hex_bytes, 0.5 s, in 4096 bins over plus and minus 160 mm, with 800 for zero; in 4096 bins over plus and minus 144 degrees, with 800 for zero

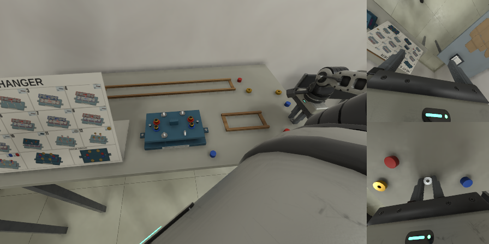R 469 498 406, 0 100 0, -9 0 100, 21. L -516 -23 8, 0 100 0, -81 0 -59, 110. Base. Head -36 52. Camera 1330, 0 79 61, 100 0 0

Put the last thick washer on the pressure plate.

8597F271A800800800FED800800800800800800000800800800800800
